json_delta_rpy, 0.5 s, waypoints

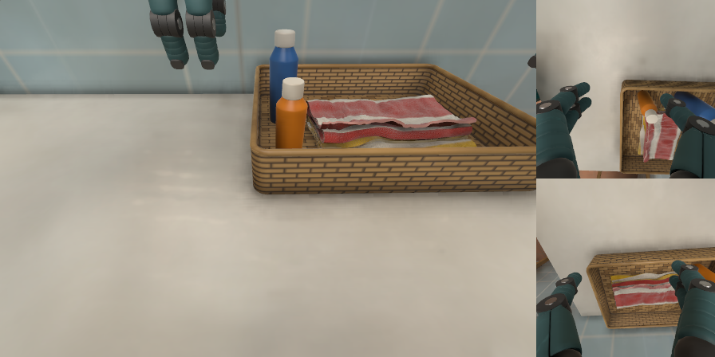R 387 -301 201, 15 0 -99, -1 100 0, 125, tips 0 -72 145, 12 71 146, -12 71 147. L 439 57 209, 0 2 -100, 100 0 0, 98, tips 0 58 146, 12 -57 147, -12 -57 147. Base. Head 0 42. Camera 192 0 248, 74 0 -67, 0 -100 0

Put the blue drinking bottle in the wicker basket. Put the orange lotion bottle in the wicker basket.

{"right": {"position": {"x": 0.2, "y": 0.2, "z": -0.2}, "thumb": {"thumb_x": 0.0, "thumb_y": 0.3, "thumb_z": 0.1}, "index": {"index_x": 0.0, "index_y": -0.7, "index_z": 0.0}, "middle": {"middle_x": 0.0, "middle_y": -0.1, "middle_z": 0.1}}, "left": {"position": {"x": -34.0, "y": 51.2, "z": -1.4}, "rotation": {"roll": 0.1, "pitch": 0.2, "yaw": 0.0}, "grip": 0.92, "thumb": {"thumb_x": 0.0, "thumb_y": 9.1, "thumb_z": 0.1}, "index": {"index_x": 0.0, "index_y": -8.9, "index_z": 0.2}, "middle": {"middle_x": 0.0, "middle_y": -8.9, "middle_z": 0.2}}, "base": {"forward": 0.0, "left": 0.1, "turn_left": 0.0}}
